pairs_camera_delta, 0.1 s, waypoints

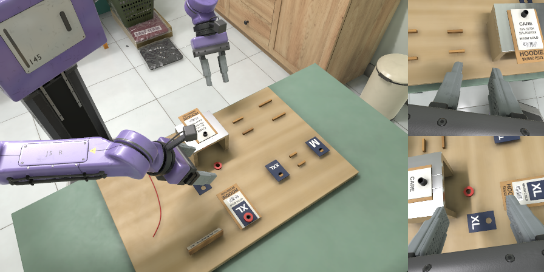R -12 68 716, 57 16 80, 55 66 -52, 79. L 37 -158 853, 22 95 24, -96 25 -13, 37. Camera 1568, -5 -59 -80

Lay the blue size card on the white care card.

R: position x=+1 y=+14 z=+19 rotation rx=-0.1 ry=+0.2 rz=+0.1 grip=-9 | L: position x=+0 y=+0 z=+0 rotation rx=+0.2 ry=-0.1 rz=+0.0
